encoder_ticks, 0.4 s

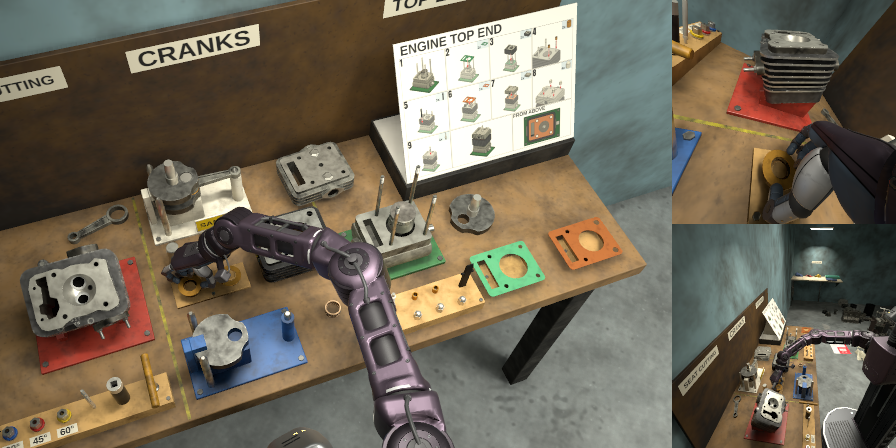R joints 84 28 -104 57 121 -42 -28, 627 -91 28, -11 11 -99, 70 71 0, 26, tips 13 13 91, 13 66 92, 5 37 58, -8 34 51, -18 33 47. Torso joints 580. Base. Camera -31 85 1210, 43 -35 -83, -58 -81 4
3007,2369,866,2698,3423,1570,1726,26,13,13,91,13,66,92,5,37,58,-8,34,51,-18,33,47,580,0,0,2048

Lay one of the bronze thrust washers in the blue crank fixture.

3098,2482,869,2922,3400,1514,1753,23,13,15,90,13,63,91,5,37,58,-8,34,52,-17,33,47,582,0,0,2048
